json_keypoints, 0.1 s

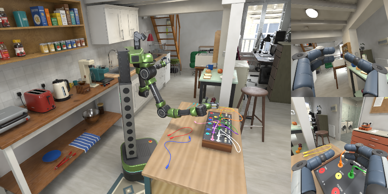R 635 -454 198, 97 22 -6, 22 -97 13, 21, tips 0 -20 130, 12 19 131, -12 18 131. L 498 475 449, 69 52 51, 69 -69 -22, 21, tips 0 20 130, 12 -18 131, -12 -18 131. Base. Camera -207 -1688 877, 16 91 -39, 98 -20 -5
{"right": {"points": [517.8, -479.9, 204.6, 630.1, -433.7, 195.2, 639.4, -473.6, 200.6], "thumb": [0.0, -19.8, 129.9], "index": [11.5, 19.1, 130.6], "middle": [-11.5, 18.2, 130.9]}, "left": {"points": [415.8, 412.6, 388.4, 512.4, 460.9, 444.5, 484.3, 489.3, 453.5], "thumb": [0.0, 19.7, 129.5], "index": [11.5, -18.3, 130.7], "middle": [-11.5, -18.4, 130.6]}, "base": [0.0, 0.0, 0.000]}

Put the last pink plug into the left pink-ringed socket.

{"right": {"points": [516.2, -479.7, 205.2, 628.6, -433.7, 195.9, 637.7, -473.3, 201.2], "thumb": [0.0, -20.0, 130.1], "index": [11.5, 19.1, 130.7], "middle": [-11.5, 18.7, 130.6]}, "left": {"points": [414.1, 412.9, 388.7, 510.7, 461.1, 445.0, 482.7, 489.4, 453.9], "thumb": [0.0, 19.6, 129.6], "index": [11.5, -18.2, 130.8], "middle": [-11.5, -18.9, 130.8]}, "base": [11.0, 31.7, 0.085]}
